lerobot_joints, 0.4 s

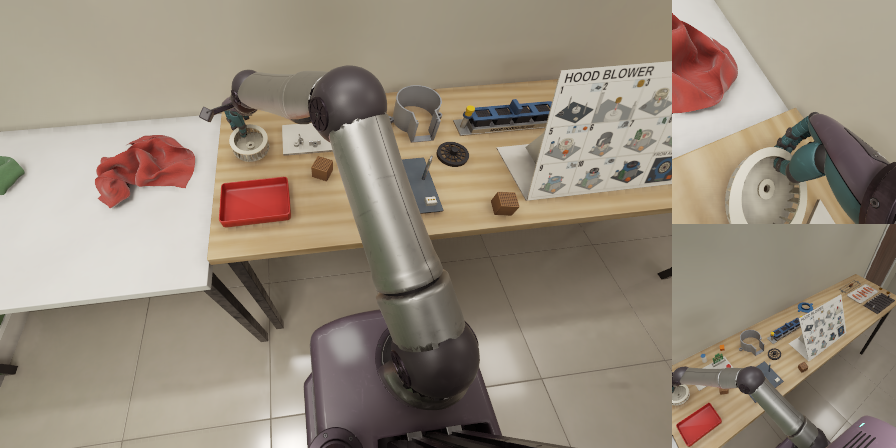R joints -17 56 15 60 -17 24 4, 716 331 39, 7 3 -100, 87 49 8, 5, tips 14 35 125, 24 53 126, 6 56 125, -10 41 60, -21 40 55. Torso joints 656. Base. Camera 11 147 646, 51 -7 -86, -13 -99 0
{"j1.pos": -17.2, "j2.pos": 56.4, "j3.pos": 15.1, "j4.pos": 59.9, "j5.pos": -17.1, "j6.pos": 23.9, "j7.pos": 4.2, "grip.pos": 5, "thumb_x.pos": 14.3, "thumb_y.pos": 34.8, "thumb_z.pos": 124.7, "index_x.pos": 24.0, "index_y.pos": 53.5, "index_z.pos": 125.8, "middle_x.pos": 6.2, "middle_y.pos": 55.6, "middle_z.pos": 125.1, "ring_x.pos": -9.7, "ring_y.pos": 40.6, "ring_z.pos": 60.1, "little_x.pos": -21.2, "little_y.pos": 39.8, "little_z.pos": 54.8, "t1.pos": 655.5, "forward.pos": 0.0, "left.pos": 0.0, "turn_left.pos": 0.0}

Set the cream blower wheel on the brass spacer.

{"j1.pos": -17.1, "j2.pos": 55.6, "j3.pos": 15.4, "j4.pos": 59.5, "j5.pos": -16.9, "j6.pos": 25.1, "j7.pos": 4.0, "grip.pos": 0, "thumb_x.pos": 16.5, "thumb_y.pos": 51.9, "thumb_z.pos": 118.7, "index_x.pos": 21.8, "index_y.pos": 43.6, "index_z.pos": 122.5, "middle_x.pos": 5.2, "middle_y.pos": 47.3, "middle_z.pos": 121.3, "ring_x.pos": -9.7, "ring_y.pos": 41.1, "ring_z.pos": 57.4, "little_x.pos": -21.4, "little_y.pos": 41.4, "little_z.pos": 51.7, "t1.pos": 655.5, "forward.pos": 0.2, "left.pos": -0.2, "turn_left.pos": 0.0}
